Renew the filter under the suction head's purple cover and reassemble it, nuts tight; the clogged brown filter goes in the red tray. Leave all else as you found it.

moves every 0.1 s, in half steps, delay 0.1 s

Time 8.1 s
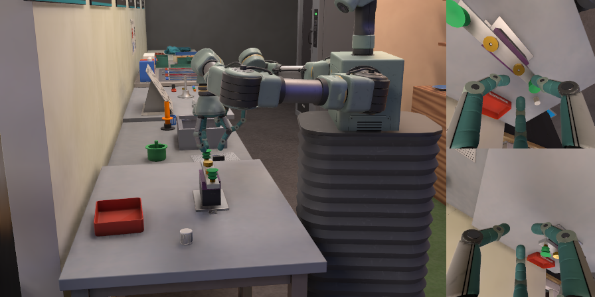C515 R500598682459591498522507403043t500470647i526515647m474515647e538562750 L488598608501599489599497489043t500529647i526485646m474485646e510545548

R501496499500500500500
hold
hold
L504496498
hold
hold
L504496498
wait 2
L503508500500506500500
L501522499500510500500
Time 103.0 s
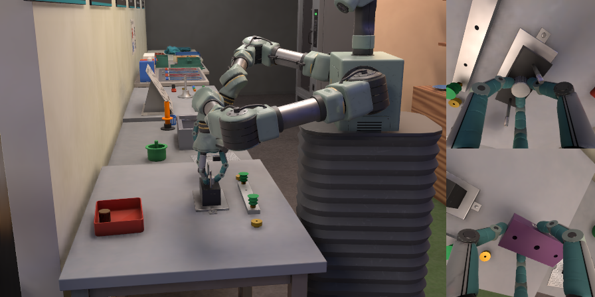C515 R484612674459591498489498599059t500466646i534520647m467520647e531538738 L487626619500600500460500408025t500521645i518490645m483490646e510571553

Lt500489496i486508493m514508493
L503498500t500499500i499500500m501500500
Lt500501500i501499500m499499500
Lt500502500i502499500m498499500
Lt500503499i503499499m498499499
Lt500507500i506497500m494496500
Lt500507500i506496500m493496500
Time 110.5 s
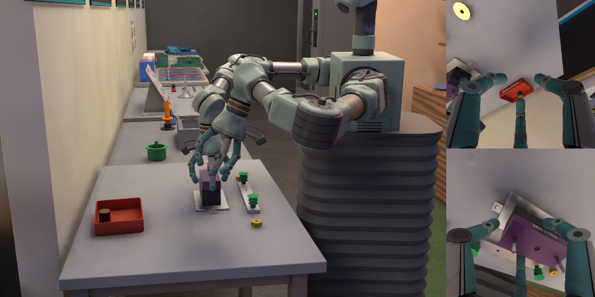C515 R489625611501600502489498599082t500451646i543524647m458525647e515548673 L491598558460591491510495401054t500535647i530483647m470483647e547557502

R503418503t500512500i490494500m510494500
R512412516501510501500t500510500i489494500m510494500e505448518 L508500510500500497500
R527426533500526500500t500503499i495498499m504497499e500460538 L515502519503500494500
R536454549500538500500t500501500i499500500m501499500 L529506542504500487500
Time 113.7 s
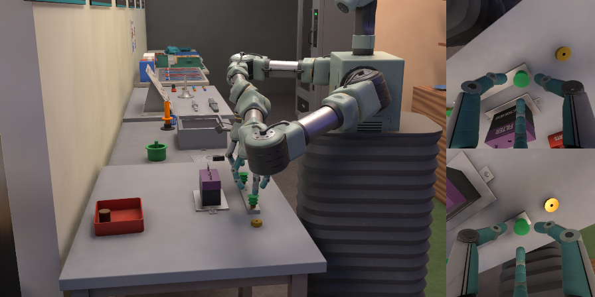C515 R515625648500600501581500558053t500466646i530517646m470517646e518551716 L520625597500600500509500400054t500535647i530483647m470483647e524579528

R501520501 L503520503
R501544501 L501542501
R501562501 L501560501
R503568503 L501566501
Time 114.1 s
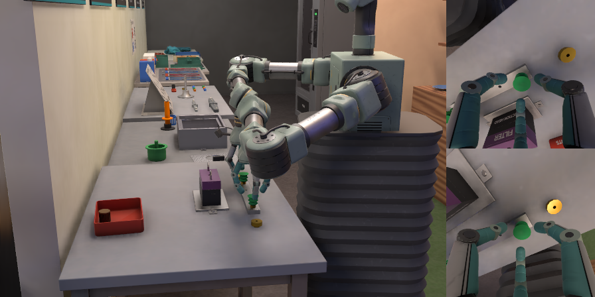C515 R515632648500600501581500558053t500466646i530517646m470517646e518556716 L520632597500600500509500400054t500535647i530483647m470483647e526583528

R503558503t500503500i497498500m503498500 L501558501t500496500i496502500m504502500
R503542503t500504500i496498500m504498500 L501542501t500495500m505503500
R504526501t500504500i496498500m504498500 L501526501t500495500i495503500
R501512501t500504500i496498500m504498500 L504512501t500495500i496503500m505503500
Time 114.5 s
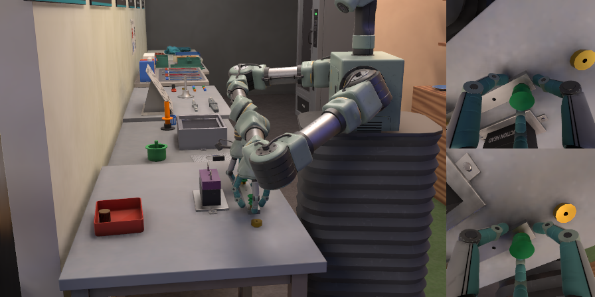C515 R515641648500600501581500558046t500469646i527516646m473515646e518562715 L519641597500600500509500400045t500530647i527485647m474485647e528588528

R503504500t500504500i496498500m504498500 Lt500495500i496503500m505503500
R501500501t500504500i496498500m504498500 Lt500499500i499500500m505503500
Rt500501499i498499499m502498499 L501500501t500497498i496502498m504502498
Rt500506498i491495497m508495497 Lt500491497i489506496m510506496
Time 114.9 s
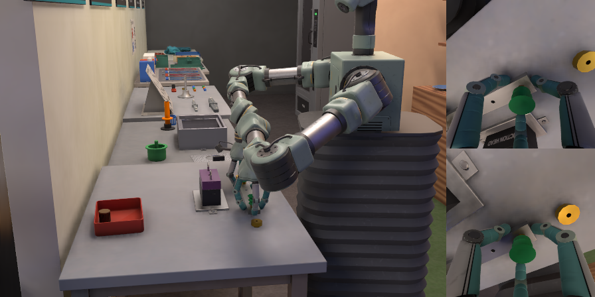C515 R515641648500600500581500558041t500472646i525515647m475515647e518563715 L520641597500600500509500400041t500529647i525486647m476486647e529589528

R501498501t500511496i485491494m515491494 L501498501t500486495i483509493m515509493
R501488501t500512496i484490493m516491493 L501488501t500486495i483509493m516509493
R503474500 L501474501
R503446500 L503446503
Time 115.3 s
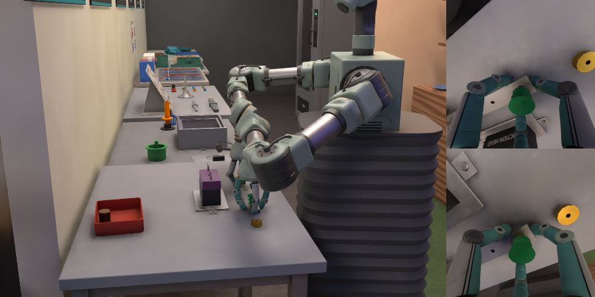C515 R515640648500600501581500558038t500473646i523513646m477514646e518562715 L519640597500600500509500400038t500527646i524487646m477488646e528588528

R503422500m514491494 L503422503m516508493
R500400500 L500400503
R497390500 L497390503
R487386499 L489384501
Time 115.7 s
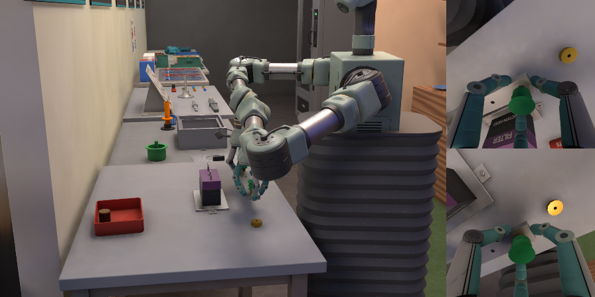C515 R515627648500600501581500558038t500473646i524513646m478514646e518555716 L519628597500600500509500400038t500527646i524487646m477488646e525582528

R476390497 L476388500
R452404494i485492493m513490494 L452402497
R427424491 L430422493
R407452489499498499500 L410450492500498500500
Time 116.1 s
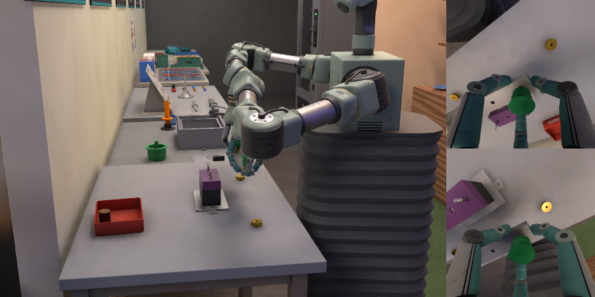C515 R507608647500600501581500558038t500473646i523513646m478514646e519540715 L512608596500600500509500400038t500527646i524487646m477488646e521567529

R396476487 L399476489
R397500488499498501500 L400500491500498500500
R407516489500498503500 L410514492
R439526493 L440524494
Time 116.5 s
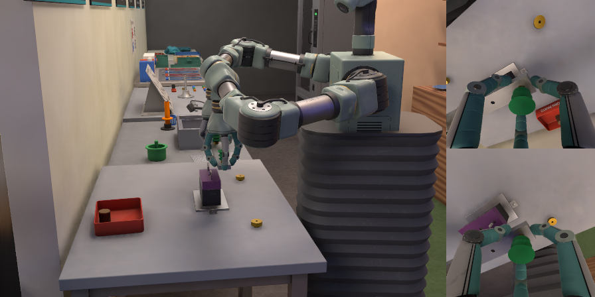C515 R489607645500600500581500559038t500473646i523513646m478514646e518539709 L494607594501600500511500401038t500527646i523487646m477488646e519563530

R470526497m512489494 L469526499
R493518499 L493518502m517506493
R501508501
hold
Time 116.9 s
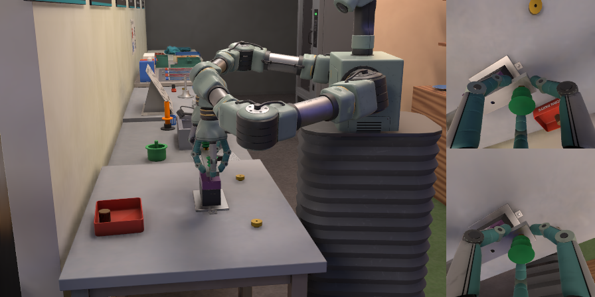C515 R484610644500600500580500559038t500473646i523513646m478514646e517541706 L490611593500600500511500401038t500527646i523487646m477488646e519565531

hold
hold
R503508500 L502506504
R504516501 L502514504
R504526501 L503524503
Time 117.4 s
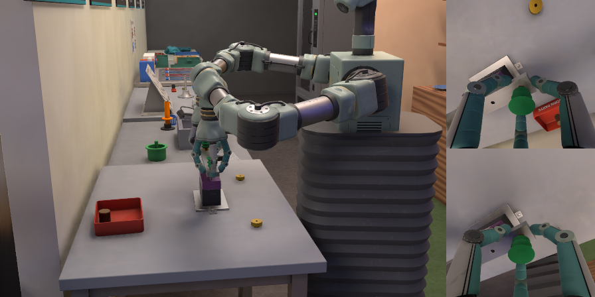C515 R484611644500600500580500559038t500473646i523513646m478514646e517542706 L490612593500600500511500401038t500527646i523487646m477488646e519566531

R504528501 L503526503
R503526500m512488494 L503524503
R503520500 L503518503
L503510503
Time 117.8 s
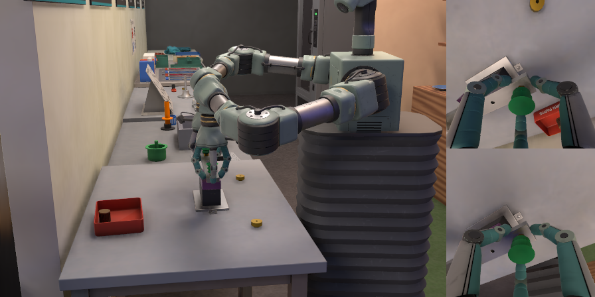C515 R484616644500600500580500560038t500473646i523513646m477514646e516545706 L490616593500600500511500401038t500527646i524487646m477488646e520569531

hold
hold
R504498501
hold
L503498503
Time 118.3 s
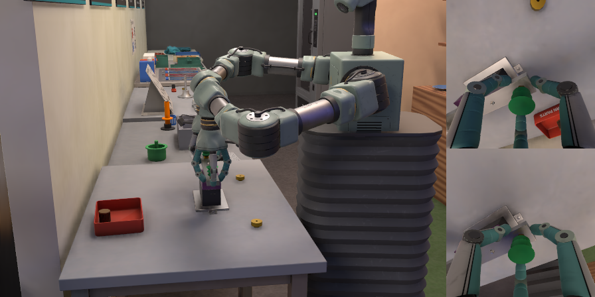C515 R484617644500600500580500560038t500473646i523513646m477513646e516546706 L490618593500600500511500401038t500527646i524487646m477488646e520569531

R503502500 L503502503
R503508500t500509497i489494496m509491496 L503508503t500490497i488506496m513505495
R503512500t500503499i496498499m503497499 L503510503t500497499i496502499m505502499
R504512501t500499500i501500500m499500500 L503512503t500501500i501500500m499500500
R504508501t500498500i502501500m498501500 Lt500502500i502499500m498499500
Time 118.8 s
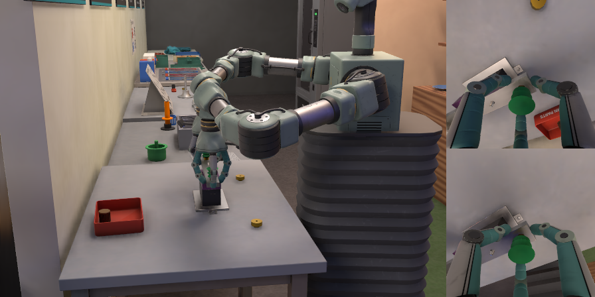C515 R484619644500600500580500560039t500472646i524513646m477514646e516547706 L490619593500600500511500401039t500528647i524487647m476488647e520570531

Rt500497500i502501500m497501500 Lt500503500i502498500m498498500
Rt500496500i503502500m496502500 Lt500503500i503497500m497497500
Rt500495500i504503500m495502500 Lt500505500i504497500m495496500
Rm496502500 Li504497500
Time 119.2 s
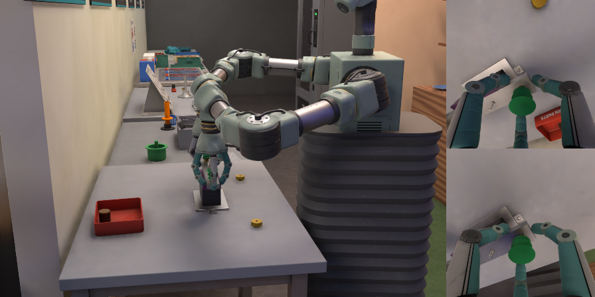C515 R485620644500600500580500560045t500469646i526515646m474515646e516547706 L490620593500600500510500401045t500531647i527485647m474486647e520571531

hold
R501490501 L503492503i501499500
R503478503 L503480503
R501454501i501500500 L503460503
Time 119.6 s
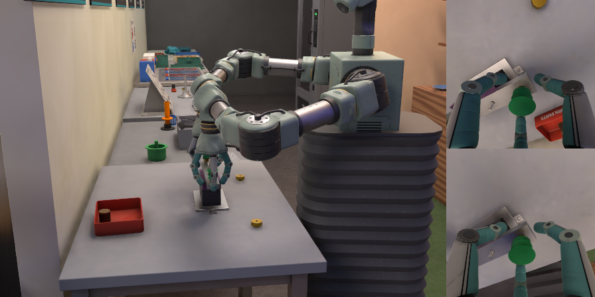C515 R485620644500600500580500559053t500465646i530517646m470517646e516547706 L490620593500600500511500401054t500535647i530483647m470483647e520570531

R503428503 L501434501
R509414505500494500500t500504500i496498500m504498500 L512418492t500495500i495502500m505502500
R518420513500484500500 L532412480500502500500
R528442523499472499500t500504500i496498500m504498500 L556428462500504500500t500498499i498501499m503501499
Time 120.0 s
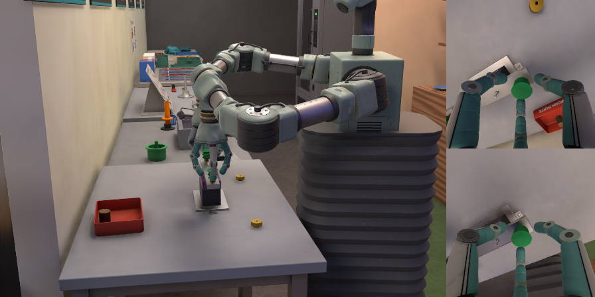C515 R485608645500600500579500561050t500467646i528516646m472517646e517538707 L491609593500600500510500401049t500533647i528484647m472484647e520562529

R534464528500462500500i497498499m503498499 L578452447500506500500t500494498i492505497m508505497
R538480532500458500500t500506498i492495497m508495497 L592478435500508500500t500497499i497502499m504502499
R538488532500456500500t500502500i497498500m502498500e512496538 L597492429500508500500t500493499i492505498m508505498
R538492532500454500500t500506499i493496498m507496498 L594514432499508499500t500490497i488507496m512507496
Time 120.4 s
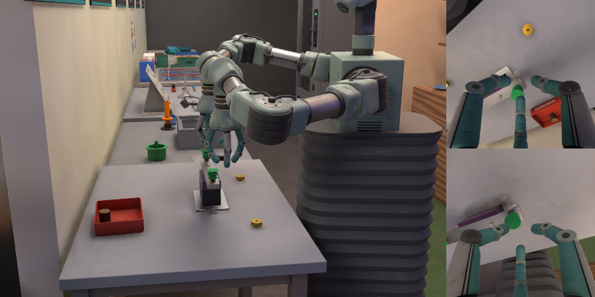C515 R490602649499600500566500575040t500471646i524514645m476514645e519534712 L502601584499600500507500400037t500528645i523487645m478487645e526559521

R538496532500454500500t500498502i504502502m496502502 L583542441499506499500t500503502i504498502m496498502
R540496533501454499500t500497501 L566572454499506499500t500506502
R540498533500456497500 L545596468
R538498532499456499500 L529604480
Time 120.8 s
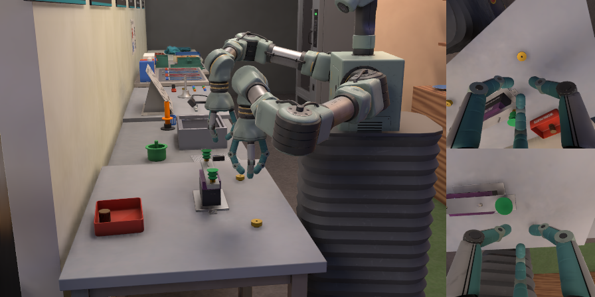C515 R497601655500600500539500592040t500471647i524514646m476514646e523533721 L518610572500600500503500400038t500528646i523487646m477487646e542565507

R538498532500456500500i501501500 L517602491t500501500m498499500
R538500532500456500500 L510582498
R540504533500456500500 L506558500
R540516533500456500500 L504534501500500500500
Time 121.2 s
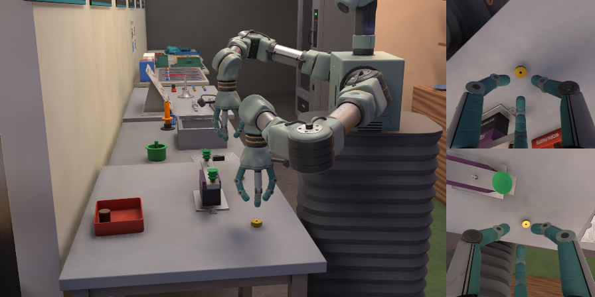C515 R504601660500600500513500599043t500470647i525515647m475514647e526532727 L520627570500600500502500400043t500529646i525485647m475486647e546573505

R538530532500456500500
R537556531500458500500 L501502501
R535584527500462500500
R528602523500470500500
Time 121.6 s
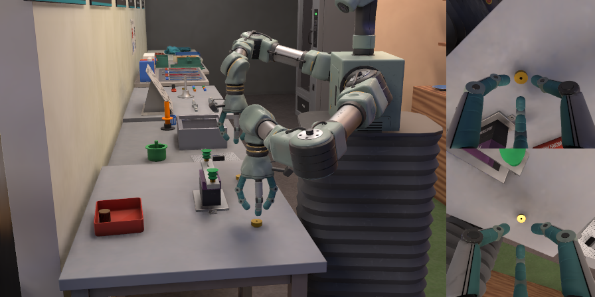C515 R510609665500600500486500599043t500470647i525515647m475514647e528536733 L521631570500600500502500400043t500529646i525485647m474485647e547574505

R519608515500480500500
R510592509500488500500
R507568504
R504538501
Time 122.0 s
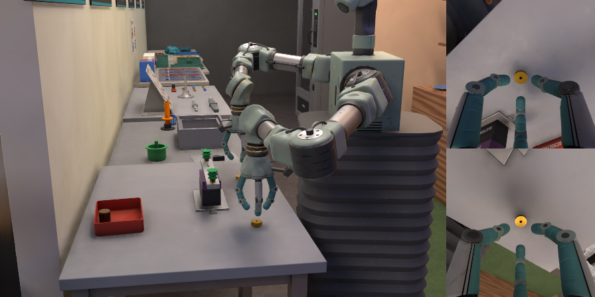C515 R513627668500600500474500597043t500470647i525515647m475514647e526547733 L521631570500600500502500400043t500529646i525485647m474485647e547574505

hold
R501504501
hold
R501498501
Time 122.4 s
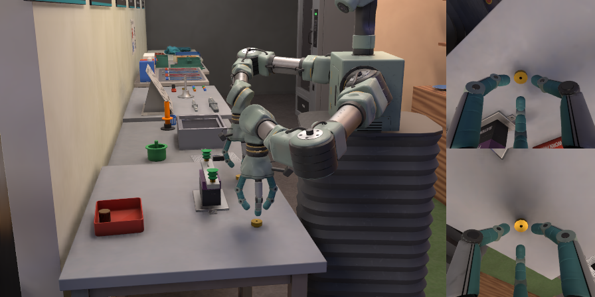C515 R513630668500600500474500596043t500470647i525515647m475514647e526548733 L521630570500600500502500400043t500529646i525485647m474485647e547574505

hold
R501502501 L501504501
R501514501 L501514501
R501532501 L501530501
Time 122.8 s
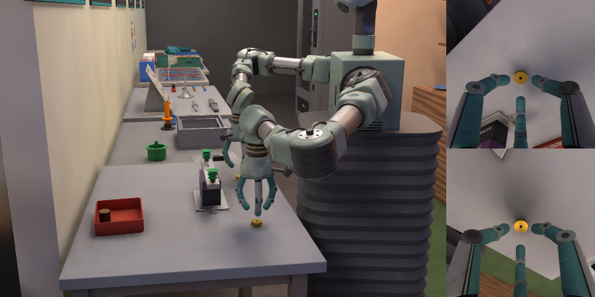C515 R513631668500600500474500597043t500470647i525515647m475514647e526549733 L521631570500600500502500400043t500529646i525485647m474485647e547574505

R501546501 L501544501
R503548503t500505500i496497500m505498500 L501548501t500495500i495503500m504502500
R503538503 L504538501
R504522501t500505500i496497500m505497500 L503522503t500495500m504502500
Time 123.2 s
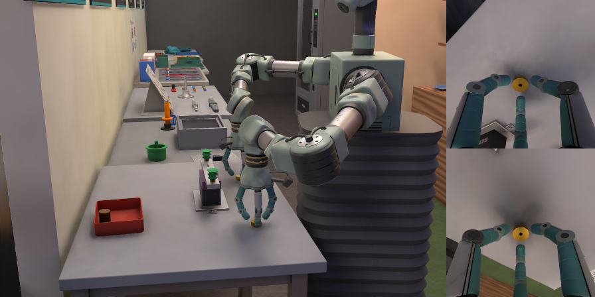C515 R513639668500600500474500597039t500473647i524514647m477514647e525553732 L520639570500600500502500400039t500527646i524487647m476486647e548577506

Rt500505500i495498500m505497500 Lt500495500i495503500m504502500
Rt500505500i495498500m504497500 Lt500495500i495503500m504502500
R501498501t500505500i495498500m505497500 Lt500495500i495503500m504502500
Rt500505500i500500499m500500499 Lt500501500i499500500m504503500
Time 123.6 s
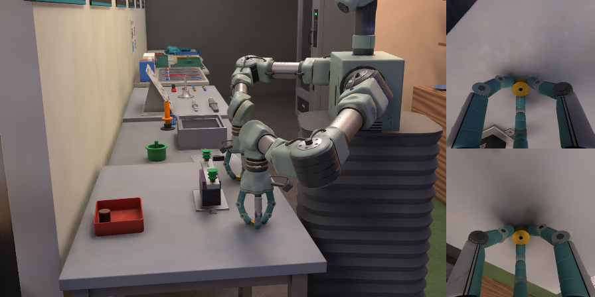C515 R513641668500600500474500596027t500479647i519511647m481511647e525556732 L521641570500600500502500400027t500521647i518489647m480489647e548579506

Rt500503499i495497498m505497498 Lt500497499i496503498m504502499
R501494501t500507496i489494494m511493494 L503492500t500492496i489507494m509505495
R501484501t500511494i483490491m518490491 L503482500t500489495i487508493m511506494
R501462501t500512494i483490491m518490491 L501458501t500490496
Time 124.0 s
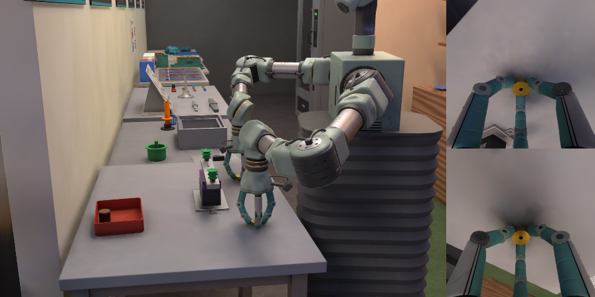C515 R513640668500600500474500597025t500480646i518511646m482510646e525555732 L521640570500600500502500400025t500520646i517490646m482490646e548579506

R501434501m517491491 L501432501
R501408499500498500500i484491492 L500404500
R498386496500496500500 L499386499500502503500t500490495i487508493m512507494
R492374488500492500500 L491378498499502504500t500488495i485509492m513508493
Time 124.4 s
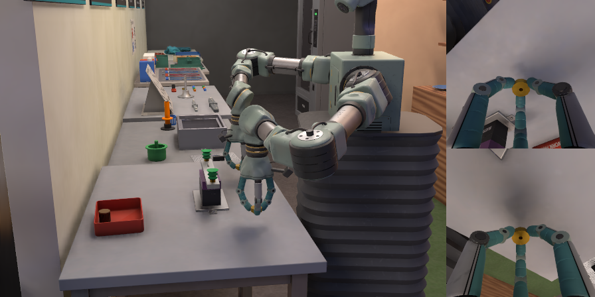C515 R512626667500600500473500596024t500480646i518510646m483510646e526546733 L520626570500600500502500400025t500520646i517490646m482490646e546572505

R488372478500486500500 L483376492498504509500t500487494i484510491m515509492
R477384463500478500500 L468384487495506514500
R465404446500468500500 L451394480494508522500
R457434434501460499500 L434418472493510529500
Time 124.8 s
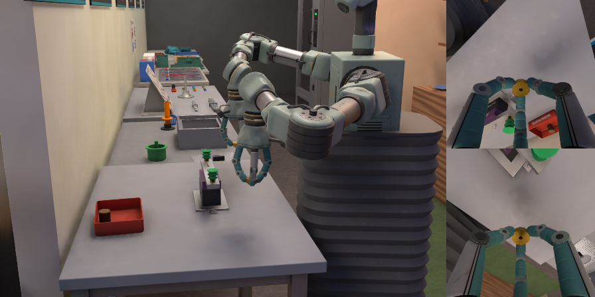C515 R508606661499600500461500592024t500480646i518510646m483510646e526531728 L515605568491600498498498400024t500520646i517490646m482490646e544561505

R453464427501456499500 L419448464490512534500
R451486426500456500500 L415472463489512536500
R451496426497456500500 L417486463489512536500
R451498429499456501500t500512494m515490491 L431488469490510532500
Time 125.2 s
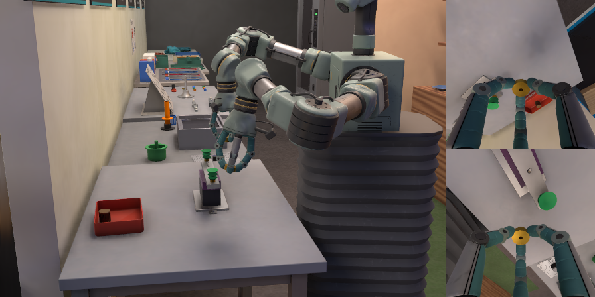C515 R499601648500600500438500579024t500480646i518510646m483510646e521528714 L499598561471595494492491401024t500520646i517490646m482490646e546557503

R451498429499454501500 L451492480491508524500i485511491
R451500429499456501500 L473494489
R454506429500456500500 L488496495496502507500
R462512441500464500500
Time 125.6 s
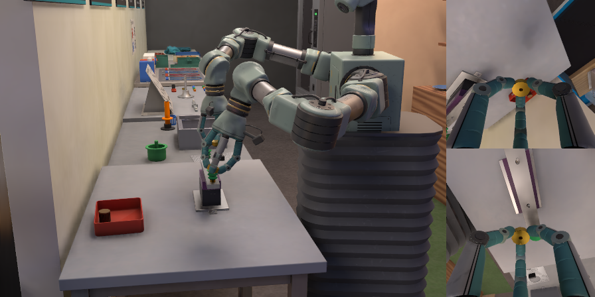C515 R490602635501600500419500559024t500480646i518510646m483510646e518529699 L492598557461592492490487401024t500520646i517490646m483490646e547558502

R474518460499474501500
R486516479499462501500
R495510493499424501500
R500502500499390501500
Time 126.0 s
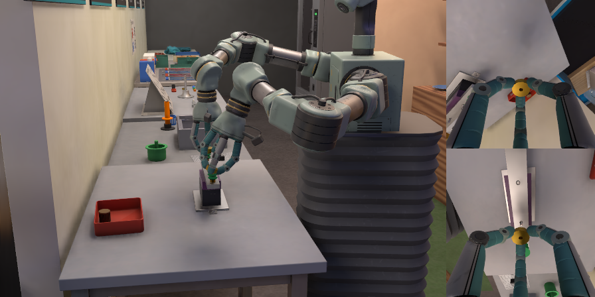C515 R486605629501600500409500542024t500480646i518510646m483510646e517532692 L491598557460591491490486401024t500520646i517490646m483490646e547558502

R503498503499372501500
R504496501500378500500 L503496503
R504496501500398500500
R503496503500430500500 Li486511492m514510492
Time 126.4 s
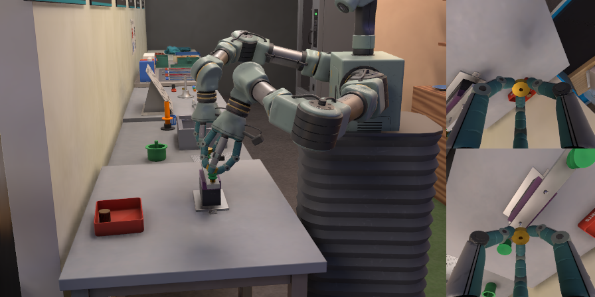C515 R486605629500600500404500471024t500480646i518510646m483510646e517531691 L491598557460591491490486401024t500520646i517490646m483490646e547558502

R503498503500464500500
hold
hold
hold
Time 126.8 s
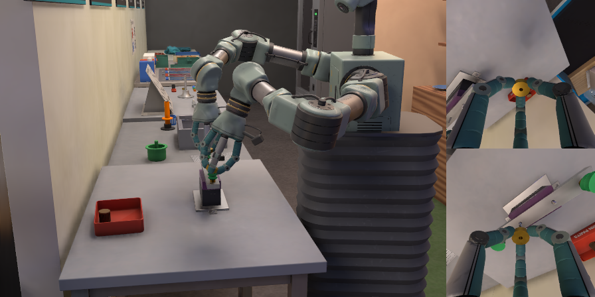C515 R486605629500600500414500450024t500480646i518510646m483510646e517530691 L491598558460591491490486401024t500520646i517491646m483490646e547558502

hold
hold
R503496503
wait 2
R504508504
R504520504
R502532504
R502534504
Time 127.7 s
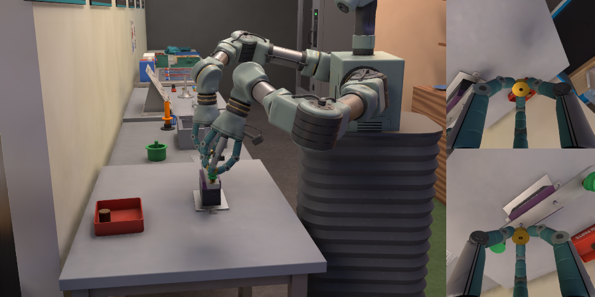C515 R486608629500600500414500450024t500480646i518510646m483510646e517532691 L491598558460591491490486401024t500520646i517491646m483490646e547558502

R503528503
R504520501
hold
hold
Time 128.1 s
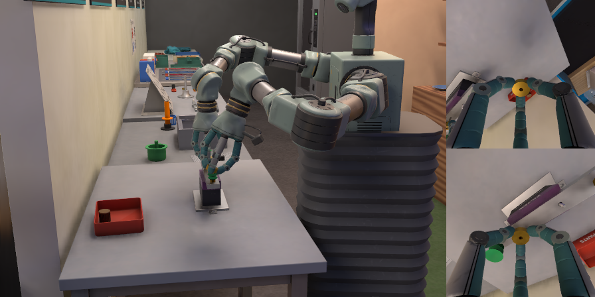C515 R486613629500600500414500450024t500480646i518510646m483510646e516535691 L491598558460591491490486401024t500520646i517491646m483490646e547558502

R503498503
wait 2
R503502503
R503506503
R503508503 Li486512492m513510493
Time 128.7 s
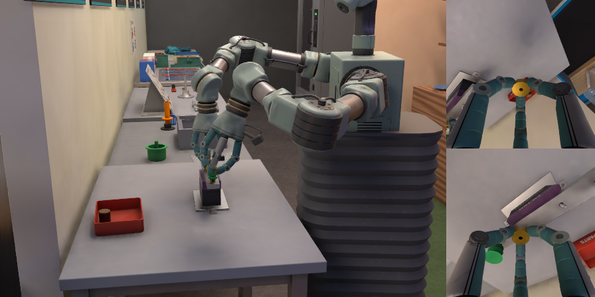C515 R486614629500600500414500450024t500480646i518510646m483510646e516535691 L491598557460591491490486401024t500520646i517491646m483490646e547558502

R503508503t500513494i485490493m515489492
hold
hold
hold
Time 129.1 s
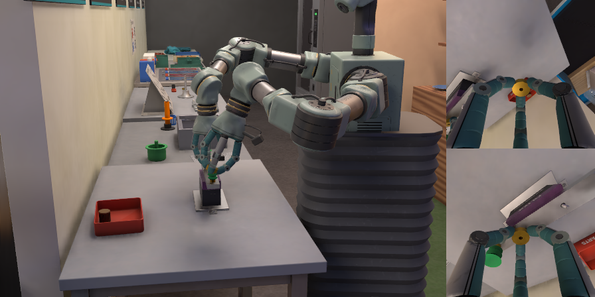C515 R486615629500600500414500450024t500481646i518510646m483510646e516536691 L491598557460591491490486401024t500520646i517491646m483490646e547558502

R504498501504544501500t500516493i481488490m519487489
R506496500509588502500t500517492i480488489m520487488
R504496498512620505500m520486488
R504496498512628508500
R504496498511630512500e499510475
